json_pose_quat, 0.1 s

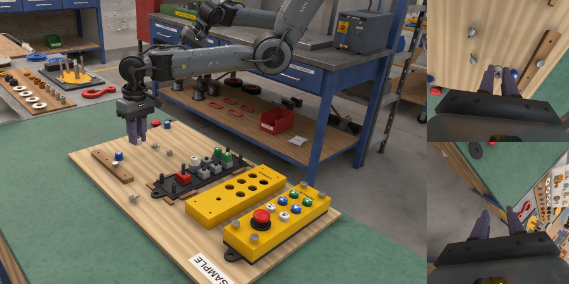R 489 -118 184, 52 15 -84, 77 35 53, 38. L 530 303 71, -1 3 -100, 58 82 2, 20. Base. Camera 239 1216 565, 7 -88 -47, -99 -10 5
{"right": {"position": [0.489, -0.118, 0.184], "rotation": [0.180, 0.531, 0.800, 0.214], "gripper": 0.038}, "left": {"position": [0.530, 0.303, 0.071], "rotation": [0.010, -0.303, -0.953, -0.012], "gripper": 0.020}, "base": [0.000, 0.000, 0.000]}

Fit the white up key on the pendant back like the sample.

{"right": {"position": [0.489, -0.117, 0.183]}, "left": {"position": [0.500, 0.316, 0.104], "rotation": [0.070, -0.339, -0.936, -0.062], "gripper": 0.000}}
